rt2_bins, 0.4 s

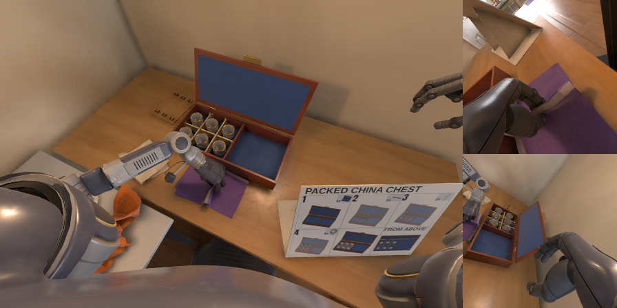R 428 -360 1198, 15 21 -97, 55 79 26, 42, tips 15 18 125, 24 75 125, 6 75 125, -10 40 66, -21 39 60. L 346 120 812, 0 0 -100, 27 96 0, 0, tips 16 -43 123, 24 -57 125, 6 -57 124, -10 -43 56, -22 -42 51. Base. Head 9 59. Camera 101 10 1477, 51 8 -86, 16 -99 0

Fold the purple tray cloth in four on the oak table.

0 128 128 128 128 128 128 144 128 128 128 128 128 128 128 128 128 128 128 128 128 128 128 122 127 152 128 128 128 255 128 126 128 128 128 128 128 128 128 128 128 128 128 128 128 128 128 128 128 128
